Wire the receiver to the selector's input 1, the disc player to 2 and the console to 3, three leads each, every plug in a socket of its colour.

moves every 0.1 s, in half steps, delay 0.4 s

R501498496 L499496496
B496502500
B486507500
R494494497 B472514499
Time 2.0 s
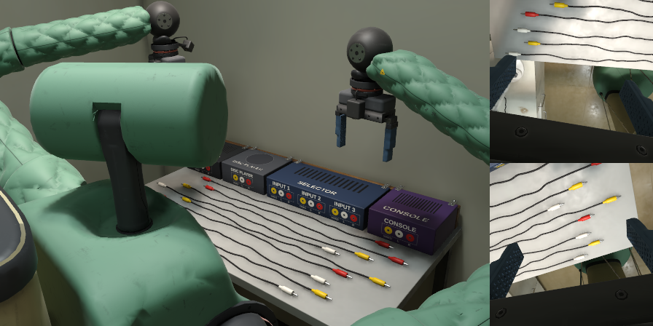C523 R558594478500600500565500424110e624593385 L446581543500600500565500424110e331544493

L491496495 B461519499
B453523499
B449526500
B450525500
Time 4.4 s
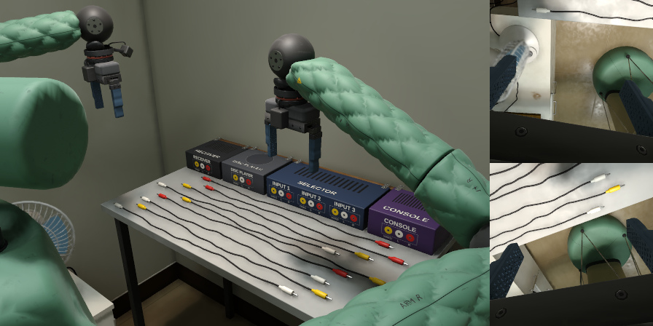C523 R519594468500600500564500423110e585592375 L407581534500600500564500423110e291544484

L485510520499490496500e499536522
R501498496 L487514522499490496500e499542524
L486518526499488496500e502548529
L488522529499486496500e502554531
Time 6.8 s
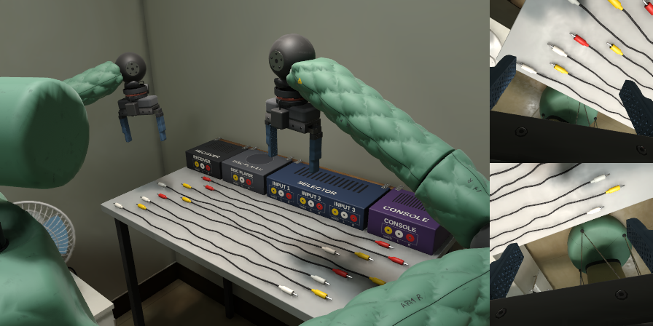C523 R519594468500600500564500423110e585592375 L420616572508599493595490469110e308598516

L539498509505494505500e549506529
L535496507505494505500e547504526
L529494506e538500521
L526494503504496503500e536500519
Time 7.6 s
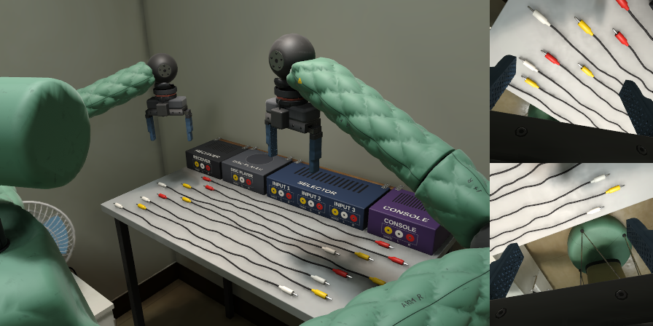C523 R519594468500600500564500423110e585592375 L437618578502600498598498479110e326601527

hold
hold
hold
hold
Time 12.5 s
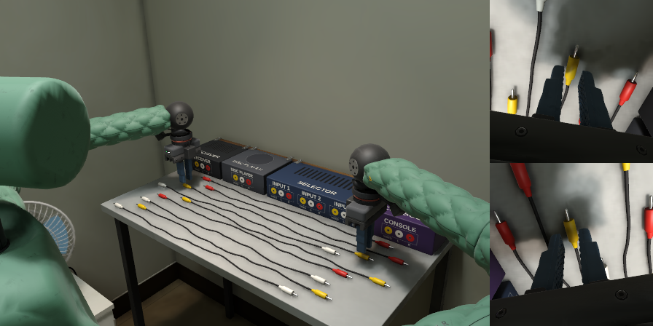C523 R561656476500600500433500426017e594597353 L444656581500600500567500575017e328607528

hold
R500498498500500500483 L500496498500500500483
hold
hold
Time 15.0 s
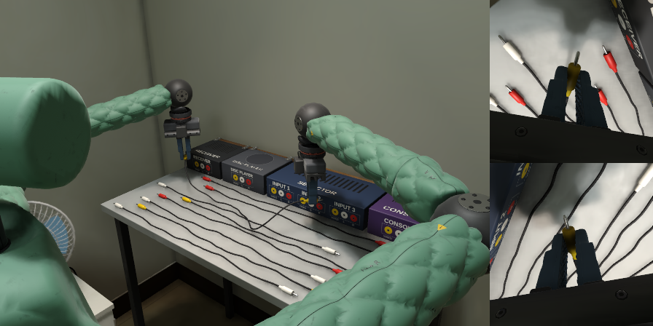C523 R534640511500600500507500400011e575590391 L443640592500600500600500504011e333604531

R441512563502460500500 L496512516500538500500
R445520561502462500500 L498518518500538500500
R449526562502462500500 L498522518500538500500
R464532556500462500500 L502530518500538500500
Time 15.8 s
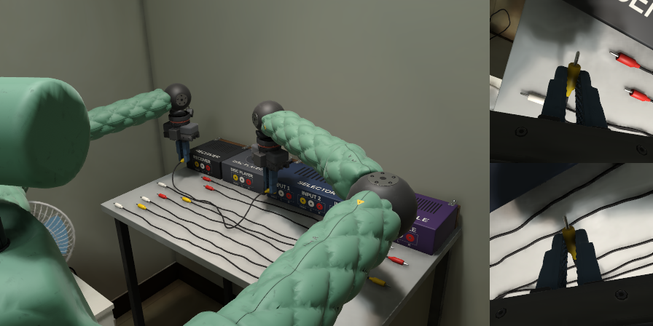C523 R509646539500600500560500420011e549594418 L441646600500600499586499449011e335606531

hold
R500496498 L498494498502500498500
hold
L500496498500500500500
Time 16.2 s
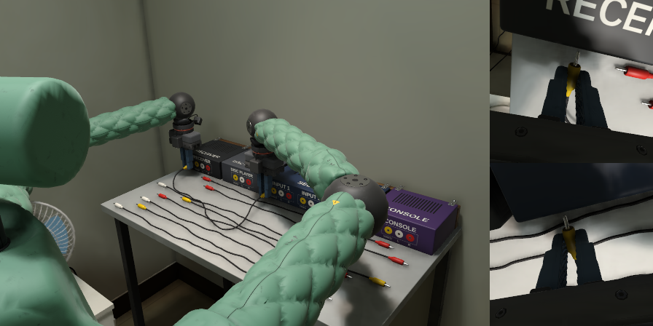C523 R506654547500600500574499433011e542598424 L443654604500600499575499434011e338608532

hold
R501496496
R501496494
R501494494
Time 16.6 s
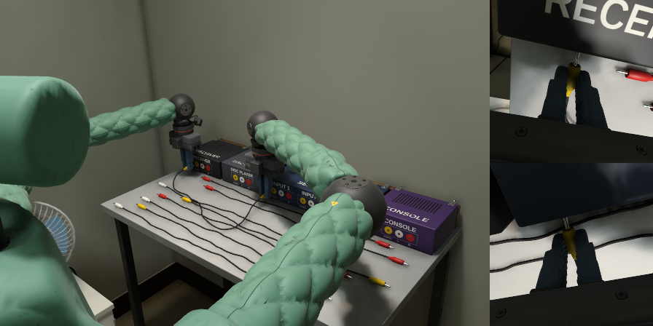C523 R506655548500600500575500434011e541598425 L443655604501600500575499433011e338608532

hold
hold
hold
R504498503 L502496502
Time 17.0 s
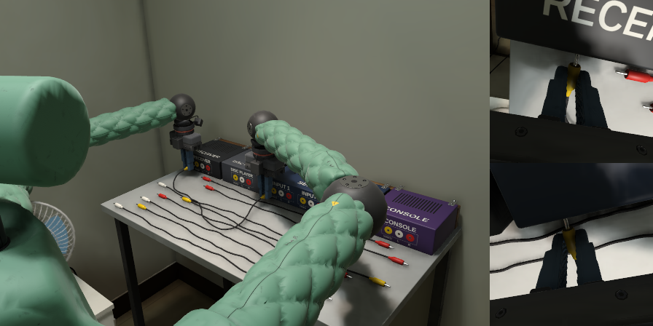C523 R506655547500600500575500433011e541598425 L443655604501600500575499433011e338608532

R509498507 L505496507
R513498512 L511496511
R514496514 L516496514
R516496516 L518494517502500502500
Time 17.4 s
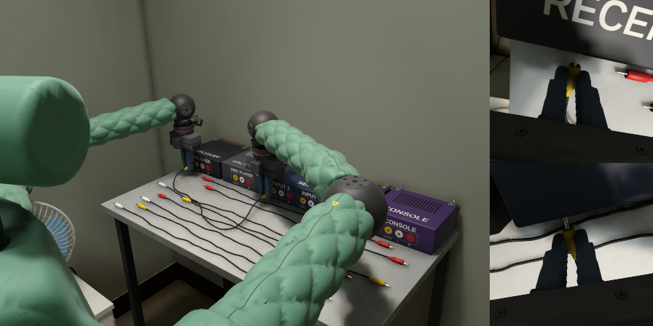C523 R507655547500600500575500433011e542598424 L443655604501600500575499433011e338608532

R520498519 L518496518
R515498512 L512496514
hold
R504498501 L500496502
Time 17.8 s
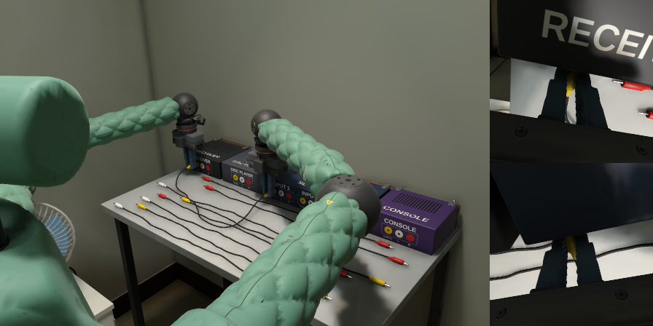C523 R509655550500600500575500434011e539598426 L445655607500600499575499433011e341608533

R500498498 L498496498
R501498496 L496496497
R501498496 L498496498
hold
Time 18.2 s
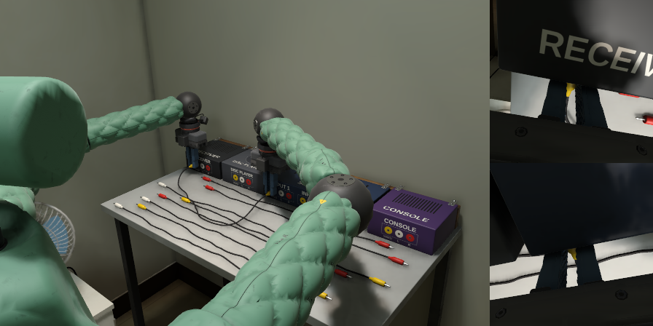C523 R510655552499600499575500434011e536599428 L447655609499600499575500433011e345609535

hold
R503498496500500500514 L500496498500500498515
R501498496500500500506 L500496498500500498506
hold
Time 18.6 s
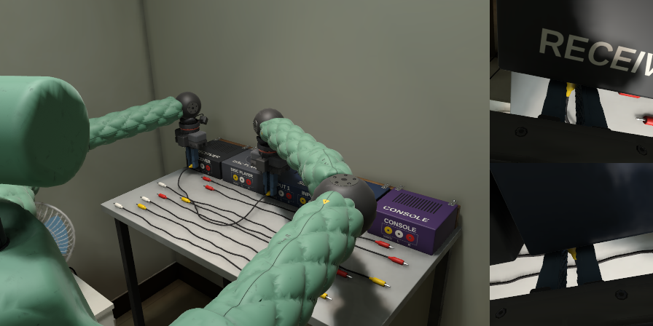C523 R510655552500600500575500434011e538598427 L447655609500600500575500433011e344609534

hold
hold
hold
hold
R500496498
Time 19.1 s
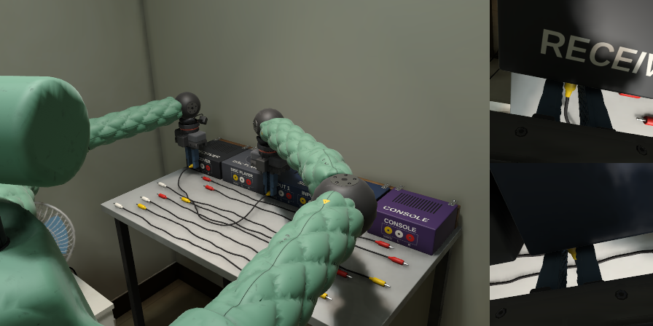C523 R510655552500600500575500434011e538598427 L447655609500600500574500433017e344609534

R497486494 L497486494
R491470489 L491470489
R495460477500508500500 L490464487500492500500
R503458464500520500500 L492472487500480500500
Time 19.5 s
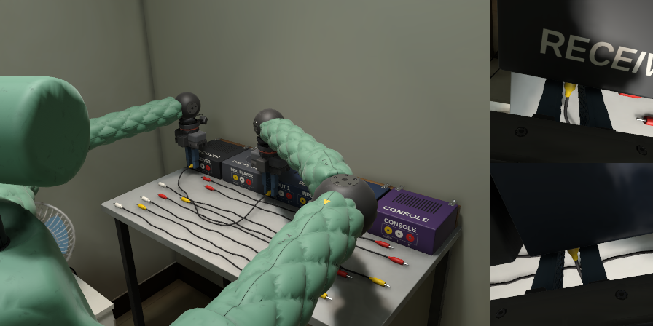C523 R510655552500600500575500434017e538598427 L447655609500600500575500433017e343609534

R520466452500528500500 L494480487500470502500
R538472441500536500500 L496480487500464502500
R547478434500538500500 L500478484500462500500
R551482432500538500500 L501480480500462500500
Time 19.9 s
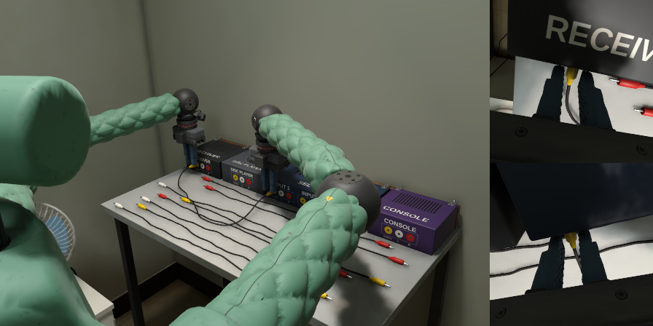C523 R510651550500600500573500432017e540596426 L445651607501600500576500435017e342608534

R553486432500538500500 L503482478500462500500
R557490435500540502500 L505486478500462500500e508496503
R559492435500540502500 L509490479500462500500e510496503
R559494435498538500500 L511492477500462500500e512504504
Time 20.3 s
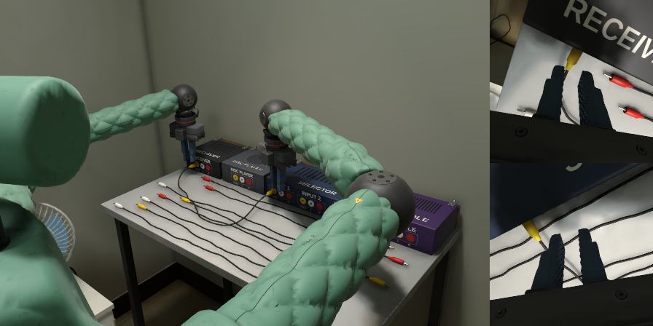C523 R517645538500600500555500416017e552593416 L445647605500600500590500456017e341607533

R559494437498538500500 L513494478500462500500
R559498439500538500500 L513498480500462500500
R563498438500538500500 L515500480500462500500
R561500439500538500500 L517500480500462500500
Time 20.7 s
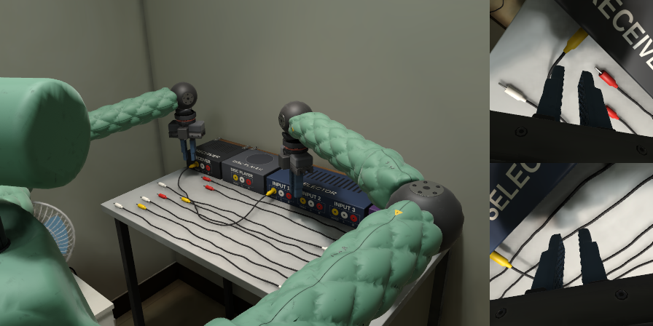C523 R528643525500600501528501404017e566592403 L446645601500600500599500483017e339606533

R561500439500538500500 L517502482500462500500
R562502440500538502500 L516504484500462500500
R564504442500538502500 L516506486500462500500
R564506442500538500500 L516508486500462498500
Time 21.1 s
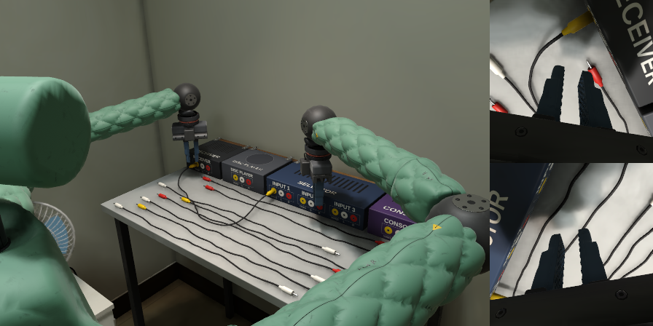C523 R541643512500600500500500400017e576592389 L449645597500600500599500511017e340606533

R564508446498538500500 L516508488500462498500
R563510448498538500500 L515510492500462500500
R563514454500538500500 L515512494500464500500
R560518462500536500500 L515512496500466500500e523506507
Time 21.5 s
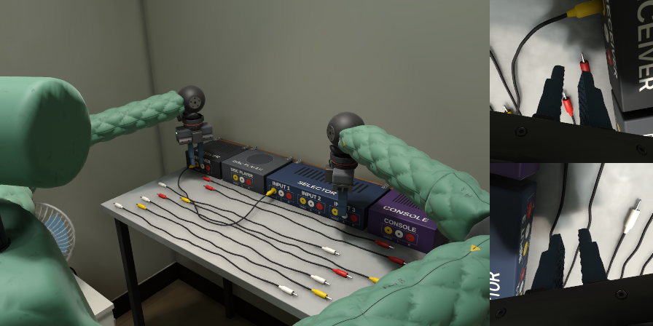C523 R555644500500600500472500404017e584593376 L452647594500600500592500539017e342607534

R550520474500530500500 L510508499500470500500e523504507
R534520488500520500500 L508504501502480500500
R519514496500510500500 L504502501502490500500
R508506499 L500500500500496500500
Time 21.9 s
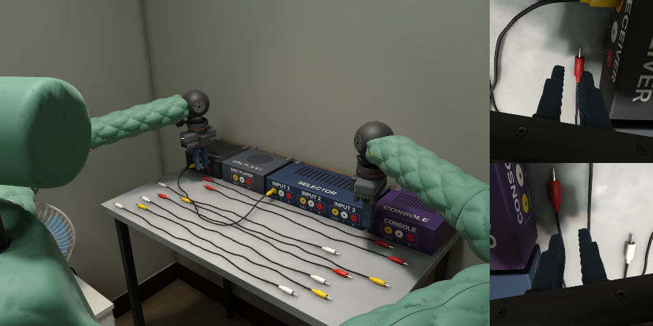C523 R569647489500600500446500416017e590594364 L456650592500600500578500563017e344609534

L498496498
hold
hold
hold
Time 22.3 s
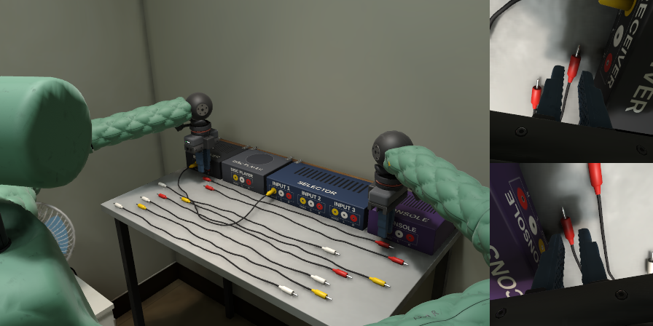C523 R577652486499600500433499426017e592596360 L458652592500600500567500575017e345609535

hold
R498498500
hold
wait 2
R496516501500502498500 L504516497500498500500
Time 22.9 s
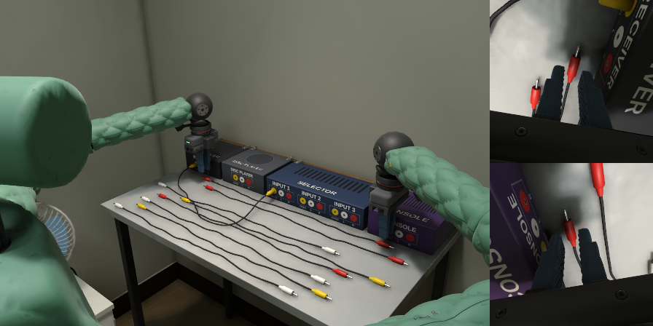C523 R577652486500600500433500426017e592597360 L458652592500600500566500575017e345609535

R495536505502504498500 L511536495
R496542503 L509542495500498500500
R500532500 L503532496
R498516498 L498514498
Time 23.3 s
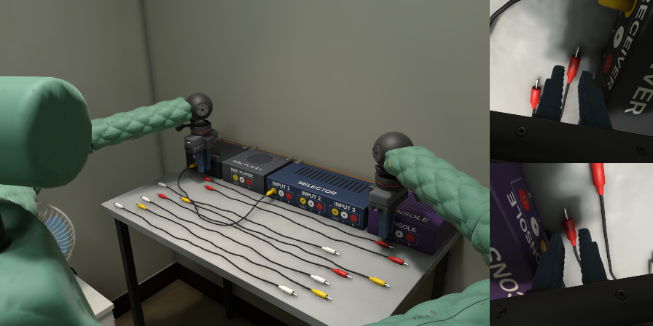C523 R577652486500600500433500426017e592597360 L458652592500600500566500575017e345609535

R499502496
hold
hold
R500496498500500500483 L500496498502500500483
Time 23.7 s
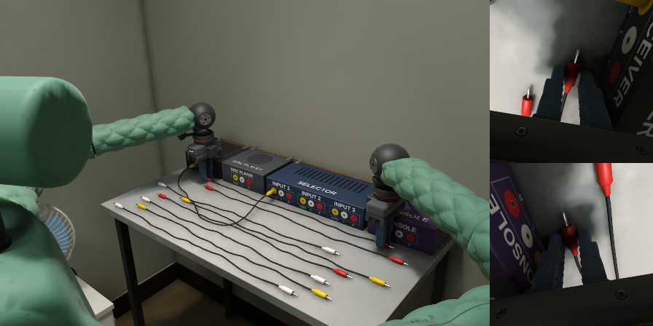C523 R576660488500600500432500427017e591601361 L459660592500600500565500576017e346611535

hold
hold
hold
hold
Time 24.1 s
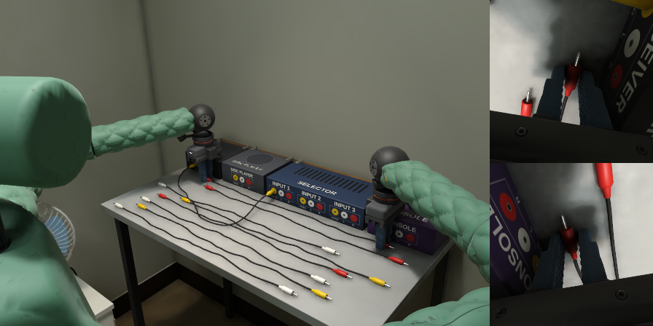C523 R576661487500600501432501427017e591601361 L459661592500600500565500576017e346612535

hold
hold
hold
R500496498 L501494496
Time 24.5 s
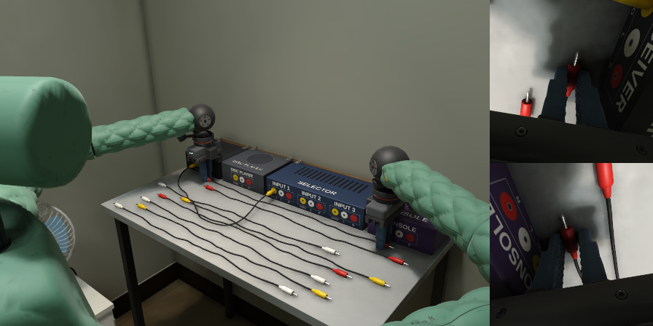C523 R576661487500600500432501427013e591601361 L459661592500600500565500576011e346612535

R500486498 L501484496
R498472498500498500500 L499470496500502500500
R490456497500488500500 L495456493500512500500
R480446497500476500500 L491446491500524500500
R467440506500466500500 L487440488500534500500
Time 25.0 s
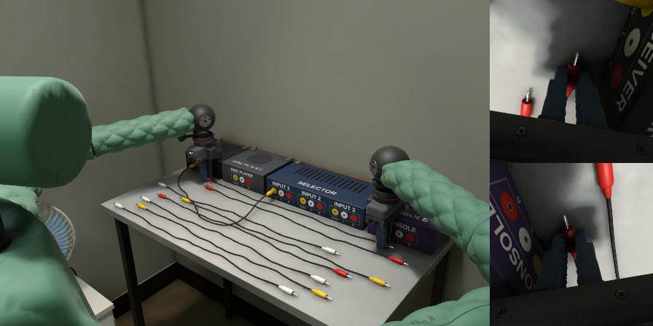C523 R576661488500600500432501427011e591601361 L459661592500600500565500576011e346612535

R454442514500462500500 L484440486500538500500
R442452525500462500500 L483450488498538500500e498486500
R438462530500462500500 L485460490498538500500
R435472536500462500500 L489472490500538500500
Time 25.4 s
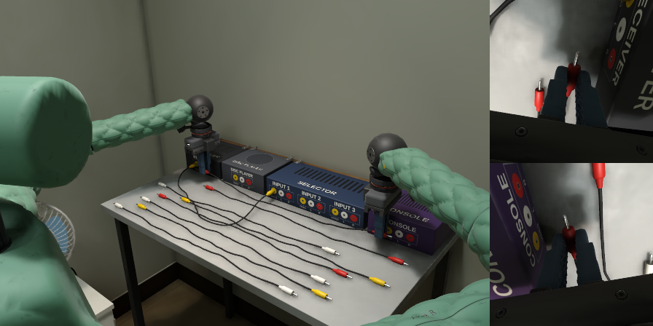C523 R574652488500600500441501419011e591597361 L458652591500600501574500567011e345610535

R436480540500462502500 L489480492500540500500
R436486544500462500500 L489484494500538500500
R436490544500460500500 L488486496500538500500
R433494546502460500500 L490490497500538500500
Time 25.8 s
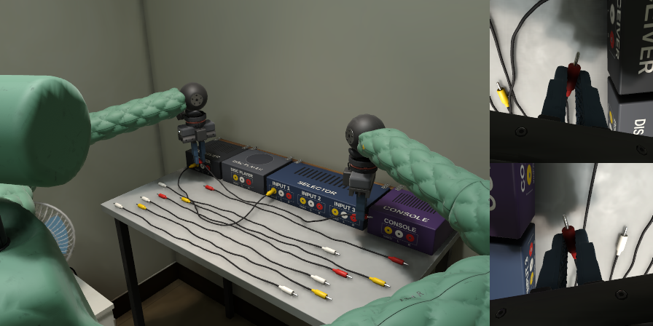C523 R561642494501600500467501406011e588592368 L455643589500600500590500543011e342606534

R435496546502462500500 L492494497500538500500
R437498548502462500500 L494498497502540500500
R437500550500460500500 L494500499502540500500
R439504550500460500500 L494502501500538500500
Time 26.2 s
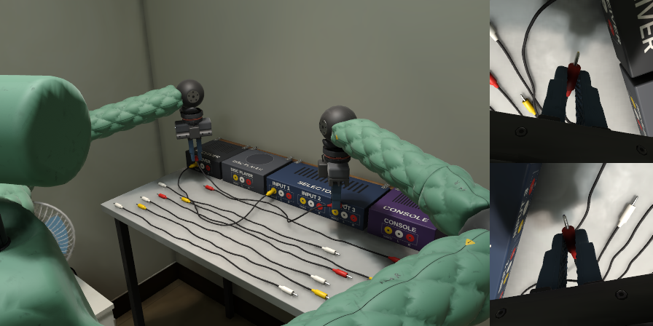C523 R547640503500600500495500400011e582591380 L452640589501600500599500516011e340606533

R439506550502460500500 L496506501500538500500
R443510551502462500500 L497510504500538500500
R445514553502462500500 L499512504500540500500e515504506
R448520556500462500500 L501518508500540500500e517506506
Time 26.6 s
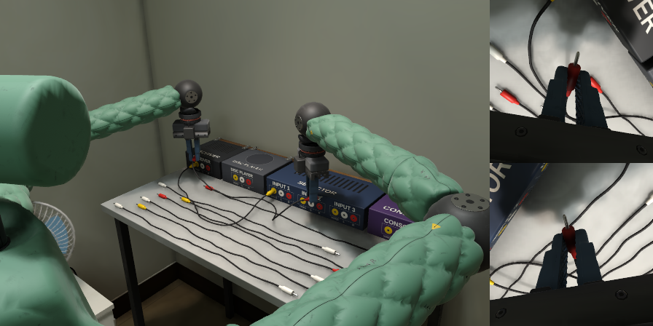C523 R534641515500600500524500403011e574591392 L451641589500600500599500487011e339606533

R455524552500462500500 L503524510500538500500e517506506
R467532548502460498500 L508534513500538500500e521510507
R483540538502464498500 L512536514502536500500e529516510
R497536526502474500500 L513534512502526500500
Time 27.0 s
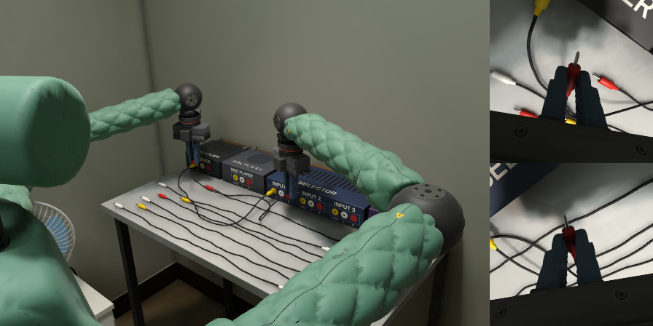C523 R522644526499600500551500414011e565593404 L450644590500600499591500459011e339606533

R504528515502488500500 L509526509500512500500
R505510507 L506512503
hold
R499496496500500500500 L498496498
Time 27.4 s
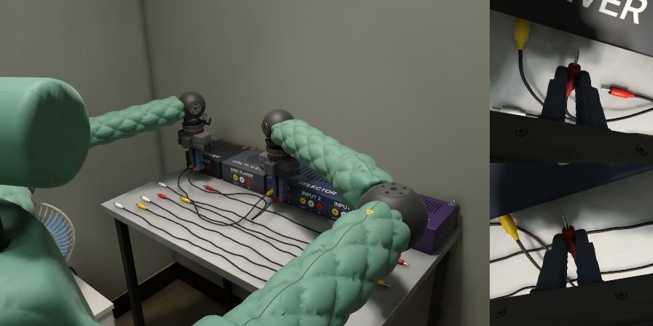C523 R516652536500600500572500431011e555597414 L452652594500600500577500436011e341607533

hold
hold
hold
hold
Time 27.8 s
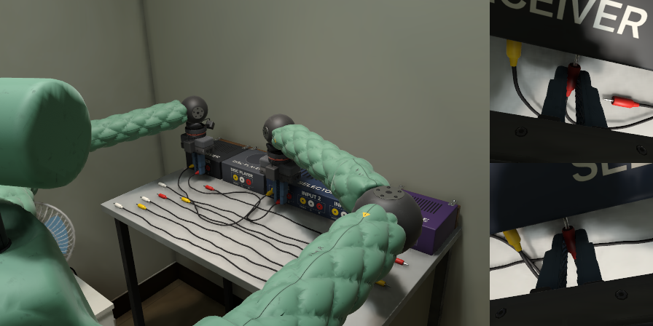C523 R517655538500600501574501433011e553599415 L453655595500600499575500434011e342609534

hold
R504496503498498500500 L504494501502500500500
R509496507 L507494505
R513496512 L513496512
R516496514 L516496514
R520496517 L518496517
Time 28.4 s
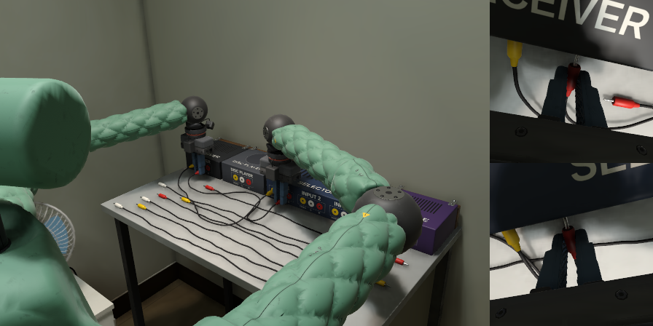C523 R517655538500600501574501433011e553599415 L453655595500600499575500434011e342609534

R518496517 L518496517
R515496512 L513496512
R507498507
R504498503 L502496500
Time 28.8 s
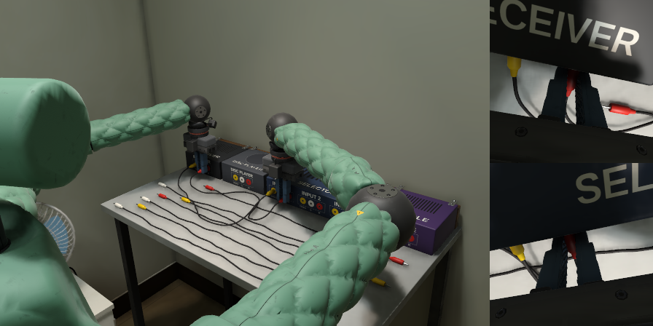C523 R519655541500600499575500434011e551599418 L456655597500600500575500434011e346609535

R500498498 L498496498
hold
L501496496502500498500
hold
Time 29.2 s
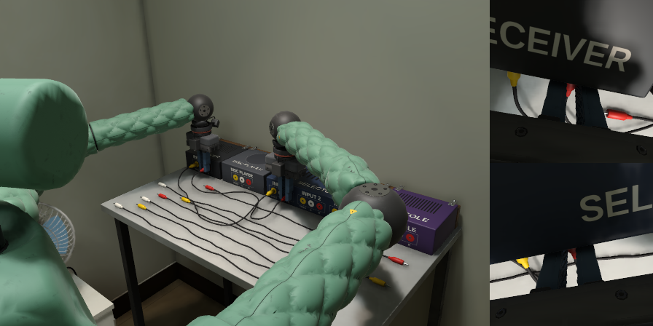C523 R521655543499600498575500434011e548600419 L457655599499600499575500434011e349610536

hold
R500496498502500498514 L500494498500500500515
R500496498502500498506 L500494498500500500506
hold
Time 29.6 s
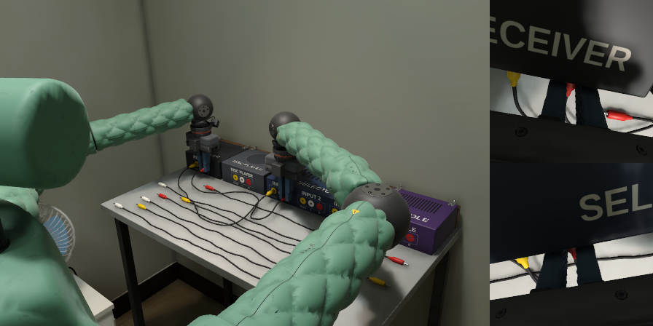C523 R521655543499600499575500434011e549599419 L457655599500600500575500434011e348610536

hold
R501496496500500500500 L499496496
hold
R497488494 L497486494
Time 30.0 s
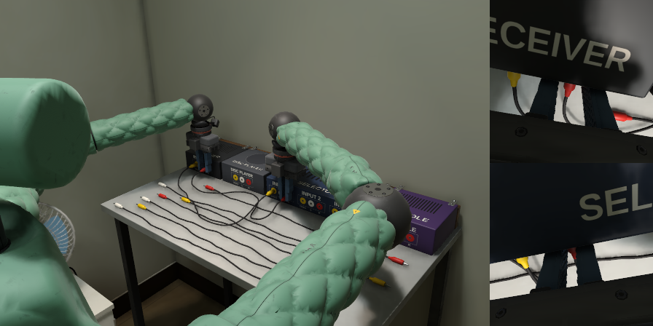C523 R521655543500600499575500434011e550599418 L457655599500600500575500434022e348610536

R491472489 L493470489
R490462483500508500500 L490464485500494500500
R491462475500520500500 L488468484500482500500
R501468464500530500500 L483472488500472500500
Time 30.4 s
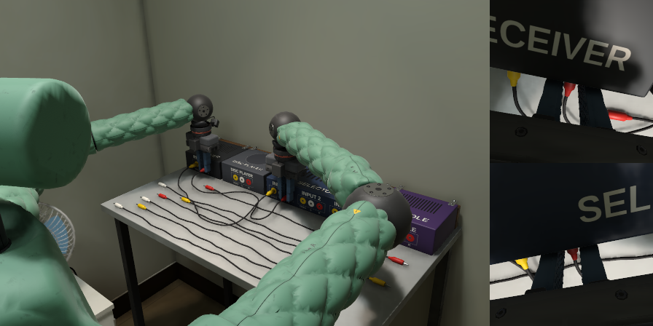C523 R521655543500600499575500434017e550599418 L457655599500600500575500434017e348609535

R508474455500536500500 L480474487500466500500
R515476448500538500500 L476476485500462500500
R520480444500540500500 L472478484500462500500
R520484444500540500500 L470482486500462500500
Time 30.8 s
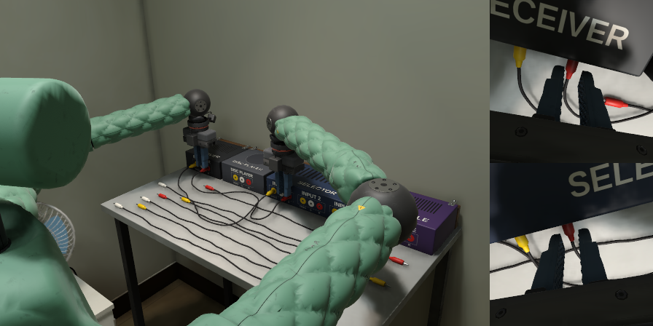C523 R519649539500600500570500429017e552596416 L455650597500600500579500438017e345608535

R520488444500540500500e531496468 L470484486500462500500
R523490445500538502500 L468488486500462500500
R526492443500538502500 L466490485500462500500
R523496445498538500500 L468494486500464500500
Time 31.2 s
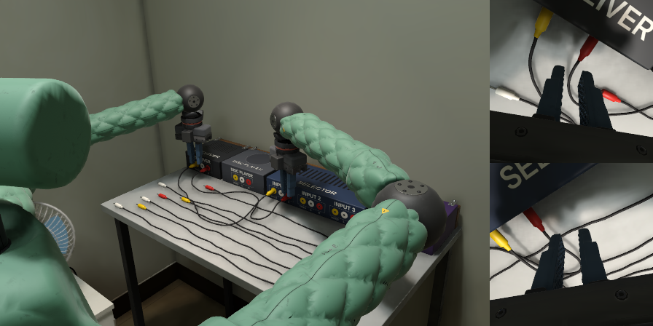C523 R522645529500600500548500412017e561593408 L450645594500600500592500461017e340607533

R525496445498540500500 L465494487500462500500
R525498445500540500500 L465496487500462500500
R528500443500540500500 L463496487500462500500
R527500445500540500500 L465498487500462500500
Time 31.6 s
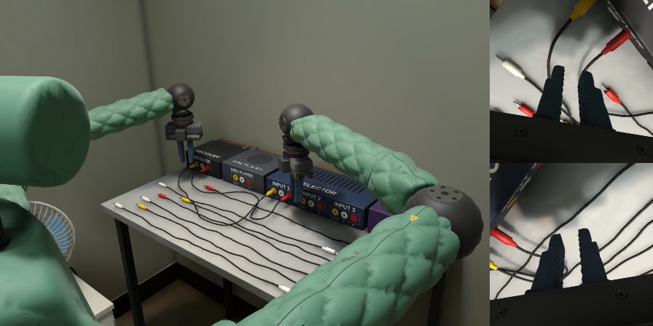C523 R527643518500600500521500402017e570592398 L443643592500600500599500489017e334606531

R527502445500540502500 L465502489500462500500
R525504447500538502500 L467504490500462500500
R525506445500538500500 L467506490500462500500
R525508445498540500500 L467510490500462500500
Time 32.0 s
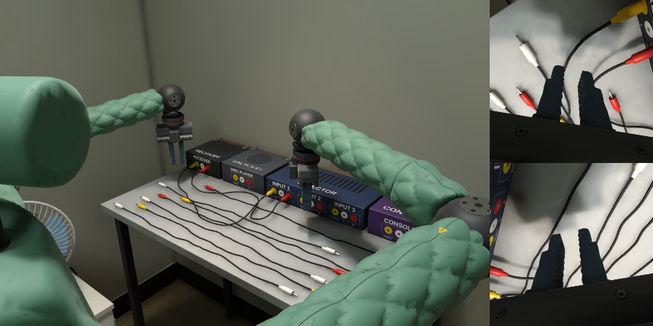C523 R532643507500600500491500400017e577592388 L436643590500600500599500517017e327605527

R527512447498540500500 L471514490500464500500
R524516453500538500500 L475518491500464500500
R520520458500536500500 L483520492500466500500
R516520470500530500500 L489518494500472500500
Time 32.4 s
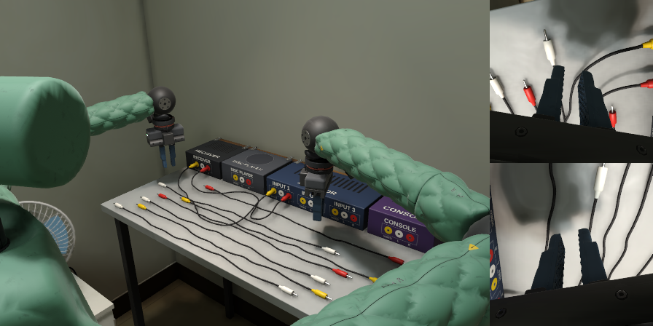C523 R538645495500600500463500407017e584592376 L429645588500600500590500544017e320603524

R511520481500520500500 L492516497500480500500
R503514490500510500500 L496508497500488500500
hold
hold
